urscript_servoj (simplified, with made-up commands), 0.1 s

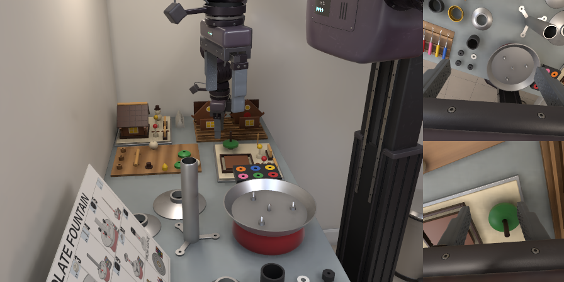R joints 21 85 -72 113 -42 -22 137, 256 -383 87, 1 0 -100, -50 -86 0, 60. L joints 130 34 -123 106 -73 29 156, 473 170 427, 0 0 -100, 0 -100 0, 110. Torso joints 866. Base. Camera 741 804 665, -32 -84 -43, -93 36 0
right: servoj([0.3660, 1.4862, -1.2515, 1.9681, -0.7399, -0.3833, 2.3934])
right: rq_move(116)
left: servoj([2.2765, 0.6007, -2.1540, 1.8440, -1.2770, 0.5045, 2.7195])
left: rq_move(0)
set_torso([0.866])
set_base([0.000, 0.000, 0.0000])

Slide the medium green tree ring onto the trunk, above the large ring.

right: servoj([0.5230, 1.3776, -1.2573, 1.8218, -0.8857, -0.3308, 2.2503])
left: servoj([2.2747, 0.6005, -2.1546, 1.8441, -1.2756, 0.5031, 2.7198])
set_base([0.000, 0.000, -0.0001])
